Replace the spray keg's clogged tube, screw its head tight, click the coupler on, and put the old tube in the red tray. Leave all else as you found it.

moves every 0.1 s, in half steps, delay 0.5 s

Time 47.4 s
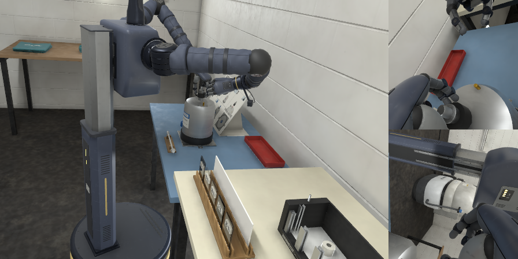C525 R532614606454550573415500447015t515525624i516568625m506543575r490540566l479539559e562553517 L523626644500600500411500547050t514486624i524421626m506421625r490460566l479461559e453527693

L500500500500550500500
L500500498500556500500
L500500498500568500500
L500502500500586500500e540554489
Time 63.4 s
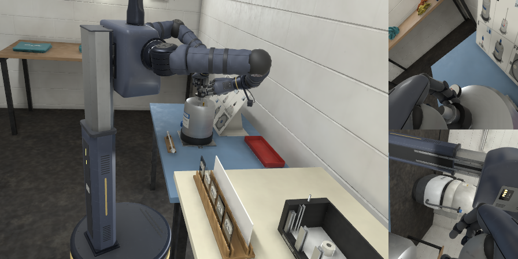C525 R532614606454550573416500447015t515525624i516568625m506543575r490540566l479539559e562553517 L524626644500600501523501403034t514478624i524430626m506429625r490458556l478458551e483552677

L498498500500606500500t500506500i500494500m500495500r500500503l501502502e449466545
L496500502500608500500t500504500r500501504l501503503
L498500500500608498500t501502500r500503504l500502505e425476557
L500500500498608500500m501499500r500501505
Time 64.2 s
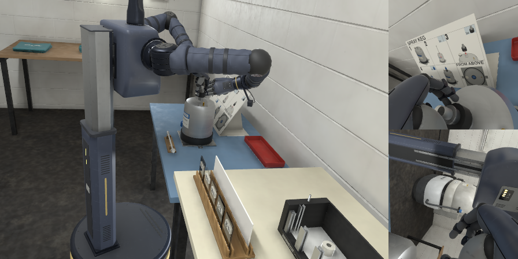C525 R532614606454550573415500447015t515525624i516568625m506543575r490540566l479539559e562553517 L524626644500600500431500427049t514486624i524422625m506422625r490459559l479461554e471544687

L500500500498572502500
L504498500498548500500
L504498502498528498500
L502498502498522500500e519460468
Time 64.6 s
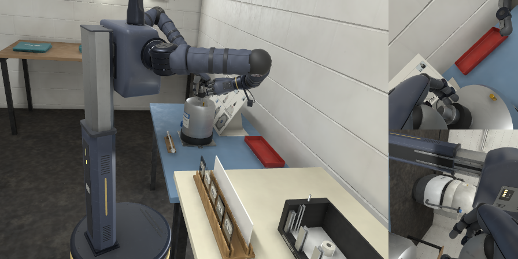C525 R532614606454550573415500447015t515525624i516568625m506543575r490540566l479539559e562553517 L523626644500600500400500501049t515486624i524421625m507421625r490460564l479461558e454540698

L502498504500520500500e510484486
L502500502500520498500e492520516
L498502498500522500500
L500500500500522500500
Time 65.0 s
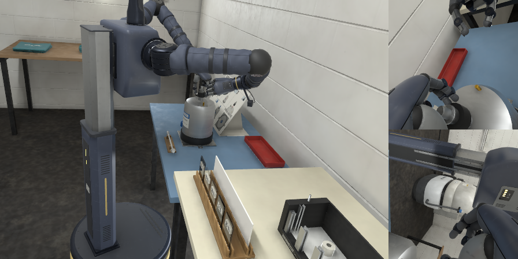C525 R532614606454550573415500447015t515525624i516568625m506543575r490540566l479539559e562553517 L523626643500600501411499546049t515486624i524421625m507421625r490460566l479461559e452529694

L500500502500522500500
L498500502500522500500
L500500500500534500500
L500500500500556500500e500572518
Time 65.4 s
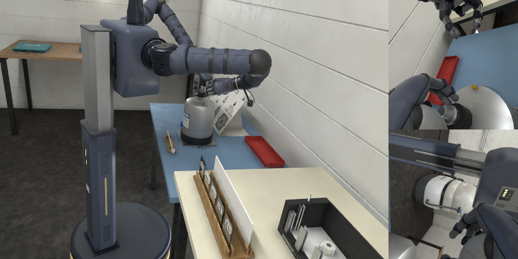C525 R532614605454550573415500447015t515525624i516568625m506543575r490540566l479539559e562553517 L524626643500600500418500557049t515486624i524421625m507421625r490460566l479461559e454526692

L500500502500572500500
L500500500500586500500
L500500498500598500500e560548477
L502500498500606500500
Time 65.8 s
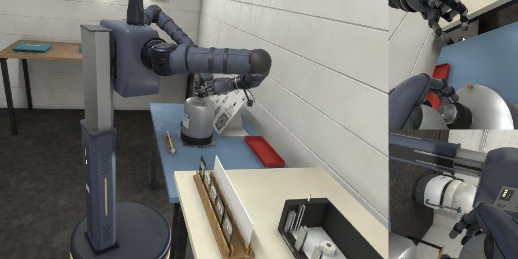C525 R532614606454550573415500447015t515525624i516568625m506543575r490540566l479539559e562553517 L523626644500600500431500573049t515486624i524421625m507421625r490460566l479461559e449539699

L502500498500610500500e581518451
L500502500502610500500
L500500500502610500500e579500437
L500500500504610500500
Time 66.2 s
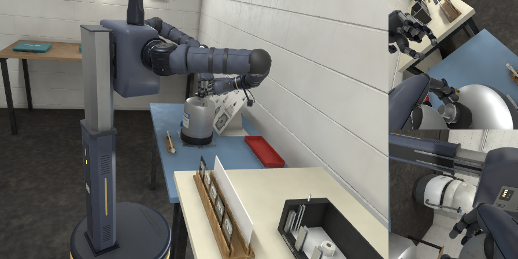C525 R532614606454550573415500447015t515525624i516568625m506543575r490540566l479539559e562553517 L523626644500600500483500599049t515486624i524421625m507421625r490460566l479461559e453554701

L500500500504610500500e559492439
L500500500504608500500
L500500502504608500500e537482453
L500500502504582500500
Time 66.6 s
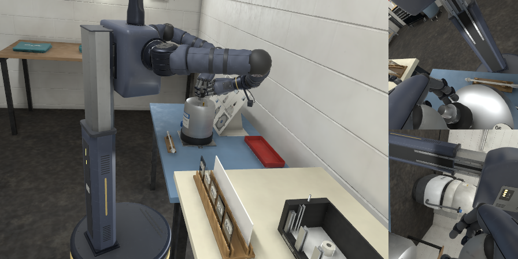C525 R532614606454550573415500447015t515525624i516568625m506543575r490540566l479539559e562553517 L524625644501600499552500585049t515486624i524421625m507421625r490460566l479461559e469560691

L500500502504536500500
hold
hold
Lt500499500i500501500m500501500
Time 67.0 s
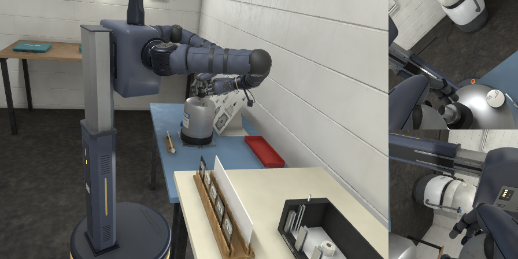C525 R532614606454550573415500447015t515525624i516568625m506543575r490540566l479539559e562553517 L523626643500600498600500509049t515486624i524421625m507421625r490460566l479461559e482559679

Lt500495500i500505500m500505500
L500498500500496500500
L500500500500492500500t500495500i500505500m500505500
L500500500500486500500t500496500i500505500m500505500
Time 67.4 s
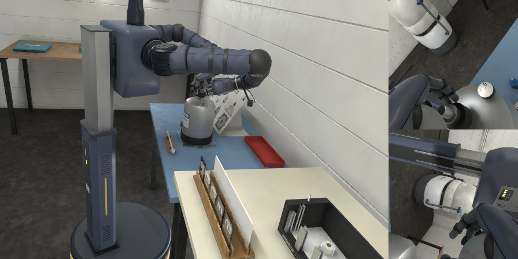C525 R532614606454550573416500447015t515525624i516568625m506543575r490540566l479539559e562553517 L523626644500600500598500482049t515486624i524421625m507421625r490460566l479461559e485557675

L500500500500476500500t500496500i500505500m500505500
L500500500500464498500t500499500i500501500m500501500
L500500500500436498500t501491498i499504499m499504498r500500499l500500499e482508524
L500500500500410500500t502482496i499508498m499508497r500500497l501500497e471508536
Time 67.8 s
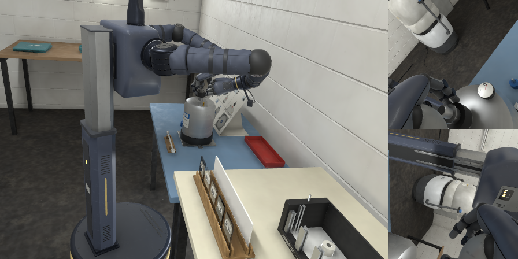C525 R532614606454550573415500447015t515525624i516568625m506543575r490540566l479539559e562553517 L524625644500600500599500484042t515482624i524425625m507425625r490460566l479461559e485557675

L500500502498400500500t503477494i498511497m499511496e455504549
L500500502498398500500r500500497l501499497
L498498500500396500500t503478494i498513497m500512496r500500497e435500559
L498500500500396500500l500500498
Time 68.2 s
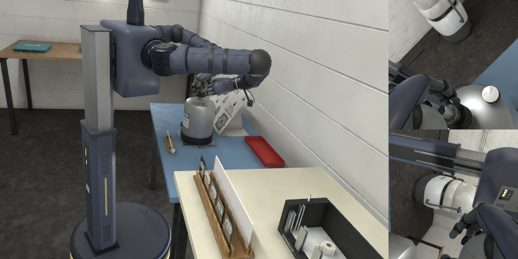C525 R532614606454550573415500447015t515525624i516568625m506543575r490540566l479539559e562553517 L523625644500600500600499508037t514480625i524428626m507427626r490460566l479461559e483558677

L500500500500398498500r500500497l500500498e423492555
L500498500500398498500e421482549
L498500500498398498500m500511497r500499497l500499498e425466539
L498500500498400498500
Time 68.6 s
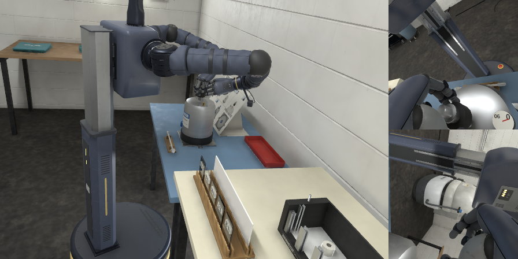C525 R532614606454550573415500447015t515525624i516568625m506543575r490540566l479539559e562554517 L524626644500600500566500575034t515478624i524428625m506428625r490460562l479461556e475560686

L498498500500412500500
L500500498500426500500r500499499l500499499e480432496
L500500498500434498500
L498500498500454498500
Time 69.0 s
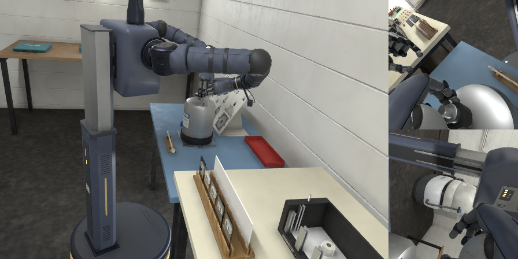C525 R532614606454550573415500447015t515525624i516568625m506543575r490540566l479539559e562553517 L524626644500600501493499600034t515478624i524429625m506429625r490460559l479460553e459557698

L498498498498476500500t501477494r499499499l500499499
L500500498500484500500
L500500500500486500500
L500500498500486500500e520456470
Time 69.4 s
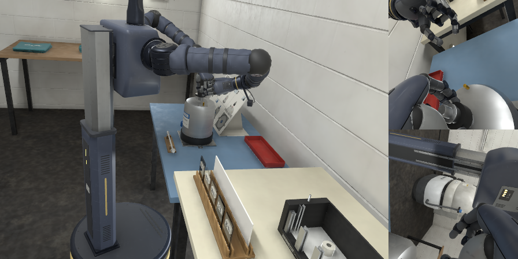C525 R532614606454550573416500447015t515525624i516568625m506543575r490540566l479539559e562553517 L524626644500600500435499576034t516478624i524429625m506429625r490458557l478459552e449545701

L502500498500486500500
L500500500500486500500
L498500500500486502500e521456460
L498500500500486502500e506486486
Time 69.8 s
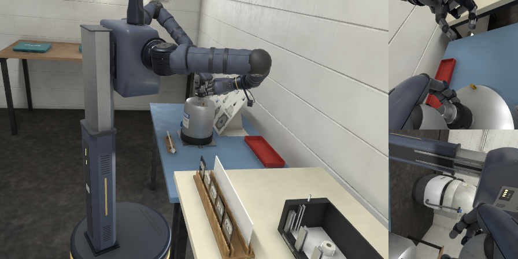C525 R532614606454550573415500447015t515525624i516568625m506543575r490540566l479539559e562553517 L524626644500600500422500562034t515478624i524429625m506429625r490458556l478458551e451533697

L500500500500486500500e496506506
L500500498500486498500e488522522
L500500500500484498500e483534532
L500500500500486500500
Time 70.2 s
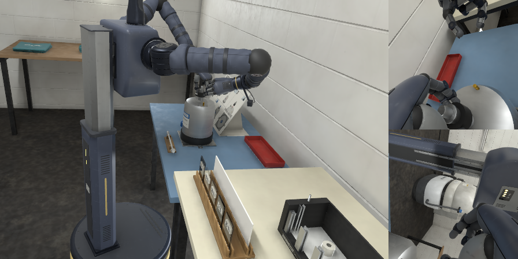C525 R532614606454550573416500446015t515525624i516568625m506543575r490540566l479539559e562553517 L523625644500600500415500552034t515478624i524429625m506429625r490458556l478458551e456522688

L500500500500486500500
L502498500500490500500
L500496500e492512510
L500494500500498500500e492510508
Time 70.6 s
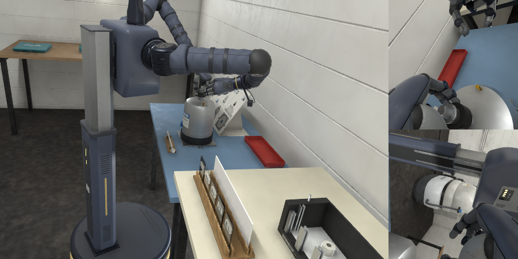C525 R532614606454550573416500447015t515525624i516568625m506543575r490540566l479539559e562553517 L523626644500600500410500543034t514478624i524429625m506429625r490458556l478458551e455522688

L500494498e494506506
L500494500e496504504
hold
hold
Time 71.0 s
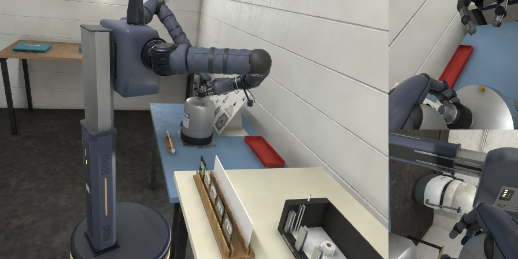C525 R532614606454550573415500447015t515525624i516568625m506543575r490540566l479539559e562553517 L523625644500600500406500535034t514478624i524429625m506429625r490458556l478458551e453527693

L500496500
L500476500e490484496
R498500504 L500456500e478478498
R494500524 L496446510e466482505
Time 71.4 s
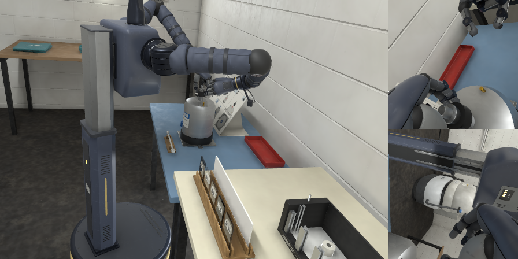C525 R532614606454550573415500447015t515525624i516568625m506543575r490540566l479539559e562553517 L524624644500600500406500535034t514478624i524429625m506429625r490458556l478458551e452528694

R489502550 L492450524e452498519
R483504576 L487468554e437532539
R479506592 L481486582t504477494i499512497e421564551
R480504598 L480494596e417566545
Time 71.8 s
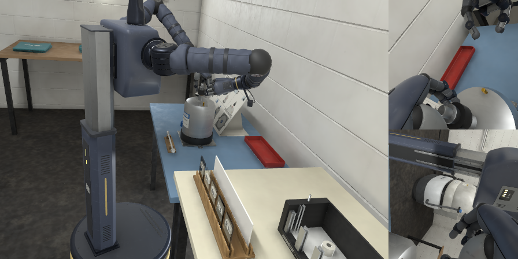C525 R532614606454550573415500447015t515525624i516568625m506543575r490540566l479539559e562553517 L524621644500600500406500535034t514478624i524429625m506429625r490458556l478458551e451527694

R479504592 L478494596e426548529
R483500574 L477492590e436532517
R489502550 L479494584e446528511
R494500526502502500500 L483496570e460522507
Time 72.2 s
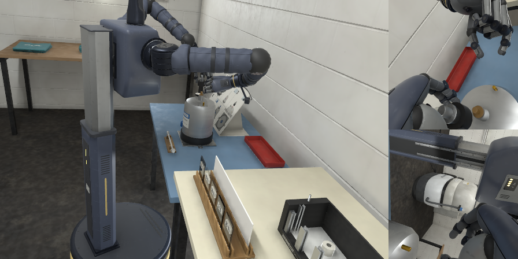C525 R530614618453550573416500446015t515525624i516568625m506543575r490540566l479539559e563554527 L522612652500600500406500534034t515478624i524429625m506429625r490458556l478458551e440528699

L489496552
L494496528t501477494
hold
hold
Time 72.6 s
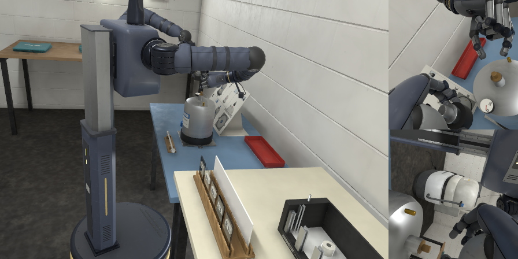C525 R526615636453550573416499446015t515525624i516568625m506543575r490540566l479539559e563556545 L518611671500600499406500534034t516479624i524429625m506430625r490458556l478458551e424539706

hold
R498514504
R496526508
R494530508
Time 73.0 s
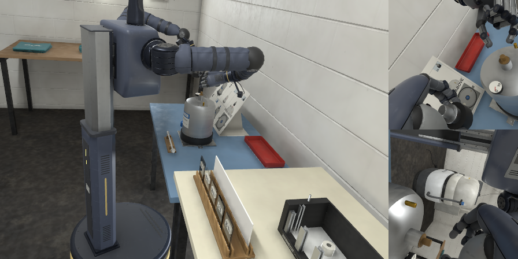C525 R526615639454550573415500447015t515525624i516568625m506543575r490540566l479539559e563557548 L515610683500600500406500535034t516479624i524429625m506430625r490458556l478458551e417543707

R494530508
R494528508
R494524506
R496514504
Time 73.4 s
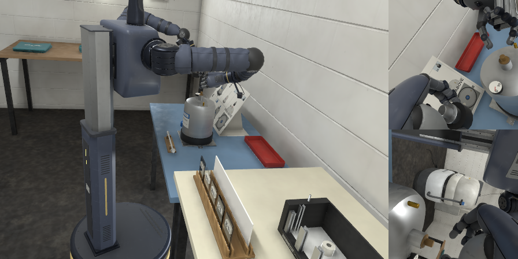C525 R525617640454550573415500447015t515525624i516568625m506543575r490540566l479539559e563558549 L515610683500600500406500535034t516479624i524429625m506430625r490458556l478458551e417543707

hold
hold
hold
R500500498t500504500i500495500
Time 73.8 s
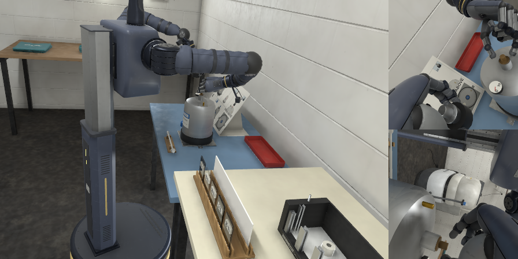C525 R524624642454550573415500447015t515525624i516568625m506543575r490540566l479539559e562562552 L515610683500600500406500535034t516479624i524429625m506430625r490458556l478458551e417543707

Lt500477494
R502498498t500504500i500495500
Rt500503500i500495500
Rt500503500i500495500
Rt500503500i500495500
Rt500503500i501495500
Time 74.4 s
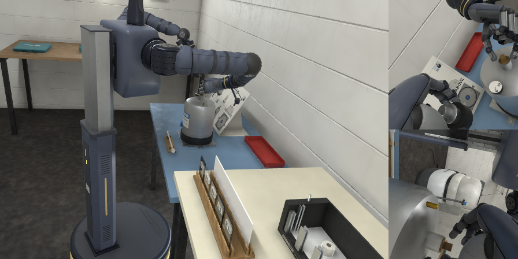C525 R524625642454550573415500447014t515526624i516567626m506543575r490540566l479539559e562563552 L515610683500600500406500535034t516479624i524429625m506430625r490458556l478458551e417543707

Rt500503500i501494500
Rt499504500
Rt500503499i500495498m500500499
Rt501510497i502489495m500500497r500500498l500501498
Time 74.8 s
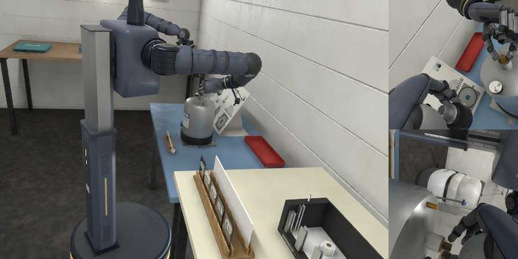C525 R524625642454550573415500447006t515531624i516560626m506543575r490540566l479539559e562563552 L515610683500600500406500535034t514478624i524429625m507429625r490458556l478458551e417543707

Rt502516494i503483492r500500497
Rt502517494i503483493m500500497r500500497l501500497
Rt502517494i503483493m500500497r500500497l501500498
Rm500500497r500500497l501500498
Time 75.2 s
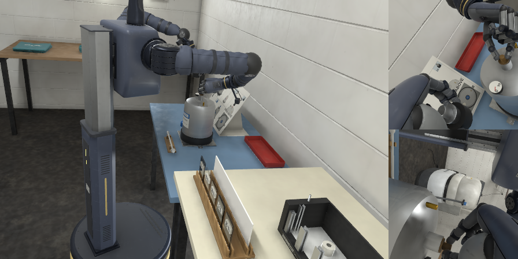C525 R524625642454550573415500447002t515533624i516556627m506543575r490540566l479539559e562563552 L515610683500600500406500535034t514478624i524429625m507429625r490458556l478458551e417543707

Rm500500497r500500497l500500498
R500502500i500483493m500500497r500500497l500500498 Lt503477494
hold
Rm500500497r500501497l500501498
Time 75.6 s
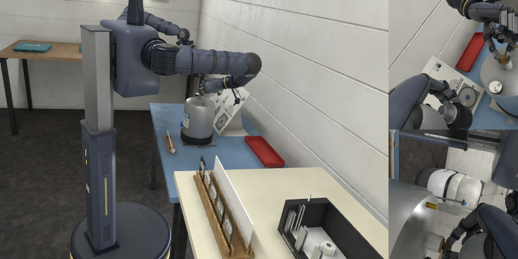C525 R524625642454550573415500447000t515534624i517555625m506543572r490540564l479540557e562563552 L515610683500600500406500535034t514478624i524429625m507429625r490458556l478458551e417543707

R500492502
R500474502t502517494m500501497r499501498l500501498
R498452502e500462496
R498436500t502514495r499501499l500501499e500454492
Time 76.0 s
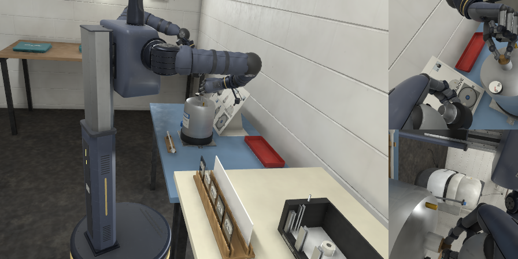C525 R524625642454550573415500447000t516535624i520554625m506543567r491540560l479540554e562563552 L515610683500600500406500535034t515478624i524429625m507429625r490458556l478458551e417543707

R498422502t499505499i498494498r500502500
R498414502t499498502i497506502m500499511r500499510l501498508
R498412500t499500502
R500410500t500502501i499504501
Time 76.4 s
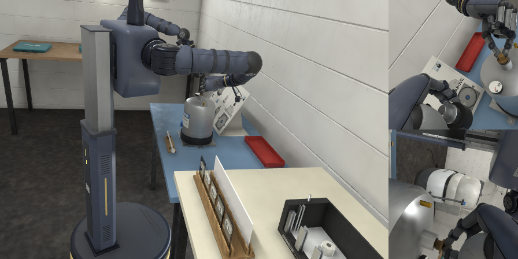C525 R524621642454550573415500447000t517540623i520549624m506544564r490541557l479541552e562562552 L515610683500600500406500535034t515479624i524429625m506430625r490458556l478458551e417543707

R500428500t500504500r500500502l500500502
R498466500t500504498i500494498
R500492500t501510496i502487496m500500498r500500497l500500498
Rt502516494i503482493m500500497
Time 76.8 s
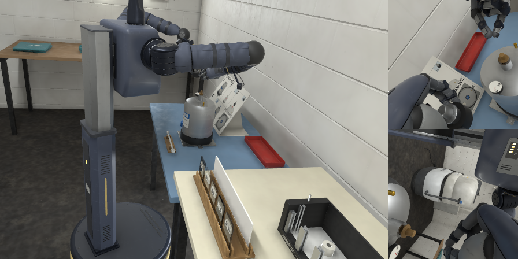C525 R524606642454550573415500447000t515539623i517551625m506544566r490541559l479541553e562552549 L515610683500600500406500535034t515479624i524429625m506430625r490458556l478458551e417543707

Rt501511496i502488495m500500497r500500497l501500497
Rt501502499i501498499m500500497r500500497l501501497
R500508498t501501499i501499499l500500498
R502532496t500495500i500504501m501500500r500501500l500500501
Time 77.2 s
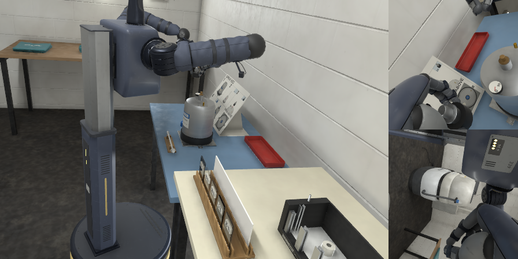C525 R524592642454550573415500447000t515541624i516553625m506543574r490540566l479539559e561545547 L515610683500600500406500535034t515479624i524429625m506430625r490458556l478458551e417543707

R504558492t500488501i499512501m500500503r500500502l500499502
R506580490t500485501i498516501m500500505l500499503
R508588490i498513500r500500502l500500502
R506576490r500500502l500500502
